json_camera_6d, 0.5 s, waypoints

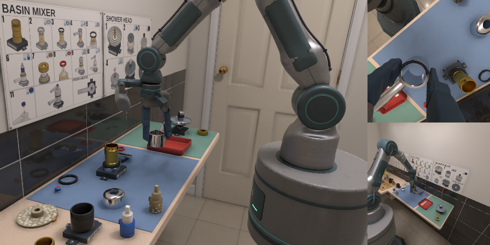R -115 45 984, -8 95 29, -94 3 -35, 57. Base. Camera 472, 7 -95 -30
{"arm": {"position": [-0.115, 0.045, 0.984], "rotation": [0.341, 0.300, -0.891, -0.937, 0.032, -0.348], "gripper": 0.057}, "base": [0.000, 0.000, 0.000]}

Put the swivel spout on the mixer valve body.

{"arm": {"position": [-0.174, 0.022, 0.979], "rotation": [-0.448, 0.231, -0.863, -0.890, -0.201, 0.408], "gripper": 0.044}, "base": [0.000, 0.000, 0.000]}
